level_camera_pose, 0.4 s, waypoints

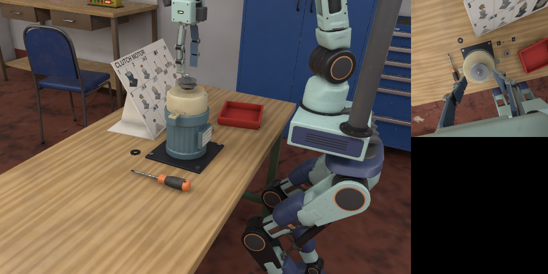R -41 298 1037, 0 100 0, 41 0 91, 74. Base. Camera 606, 2 46 89, 100 -4 0
R490574509500600500541500591074 B500500500

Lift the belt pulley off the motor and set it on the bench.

R490576509500600500541500591074
